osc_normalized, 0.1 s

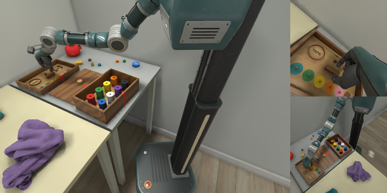R 680 -332 67, -1 0 -100, 89 -46 -1, 13, tips 15 27 124, 15 67 125, 6 43 74, -10 40 66, -21 39 60. Base. Camera 199 453 550, -7 -74 -67, -100 8 3

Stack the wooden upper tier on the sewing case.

[0.010, -0.003, -0.008, 0.000, 0.000, 0.000, 0.73, 0.000, 0.000, 0.000, 0.000, 0.000, 0.000, 0.000, 0.000, 0.000, 0.000, 0.000, 0.000, 0.000, 0.000, 0.000, 0.000, 0.000, 0.000]
